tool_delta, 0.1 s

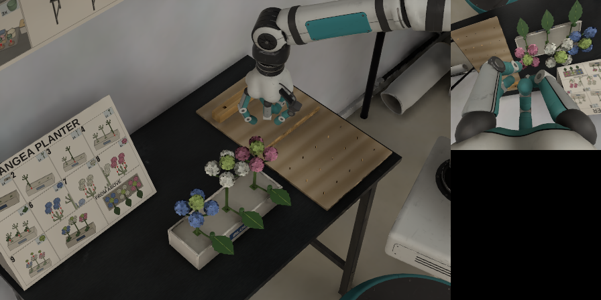R 92 1196 1125, 0 100 0, -92 0 39, 35, tips 0 -24 146, -11 3 126, 18 25 147, 12 -18 100, -29 -10 147. Base. Camera 1545, 0 76 65, 100 0 0

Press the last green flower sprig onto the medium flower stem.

R498505518500500519499t500500500i498500498m500500500r500500501l500500500 B500500500
